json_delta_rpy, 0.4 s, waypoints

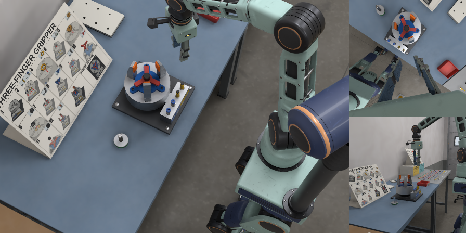R 436 -123 285, -1 0 -100, 79 -62 0, 42. Base. Camera 49 682 1849, 17 -35 -92, -89 -47 1

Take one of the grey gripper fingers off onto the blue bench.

{"arm": {"position": {"x": 49.1, "y": 28.5, "z": -28.7}, "rotation": {"roll": 0.2, "pitch": -0.4, "yaw": 8.4}}, "base": {"forward": -0.1, "left": 0.2, "turn_left": 0.0}}
